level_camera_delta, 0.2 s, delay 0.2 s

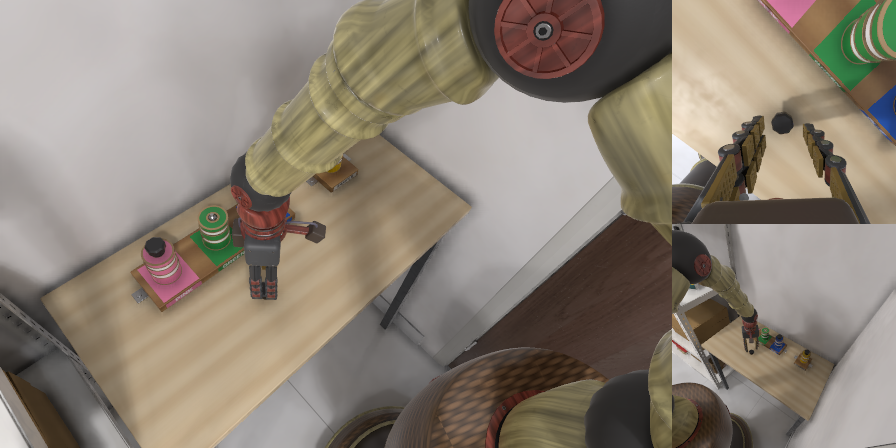R -44 723 363, 0 100 0, -1 0 100, 48. Base. Camera 793, 10 82 56, 99 -12 0

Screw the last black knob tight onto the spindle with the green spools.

R502509498500482499500 B500500500
